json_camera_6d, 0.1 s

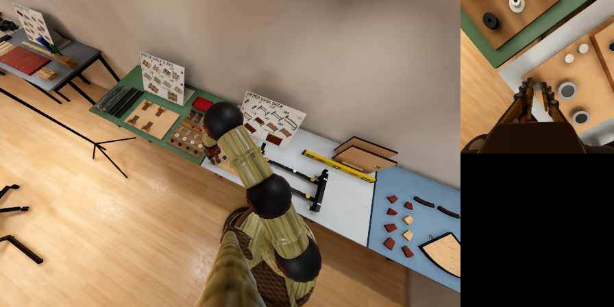R -109 48 1083, 0 40 92, 85 -49 21, 18. Base. Camera 1052, 0 -40 -92
{"arm": {"position": [-0.109, 0.048, 1.083], "rotation": [-0.531, -0.778, 0.334, 0.847, -0.487, 0.213], "gripper": 0.018}, "base": [0.000, 0.000, 0.000]}

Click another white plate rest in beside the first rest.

{"arm": {"position": [-0.107, 0.033, 1.047], "rotation": [-0.476, -0.809, 0.346, 0.879, -0.437, 0.189], "gripper": 0.000}, "base": [0.000, 0.000, 0.000]}
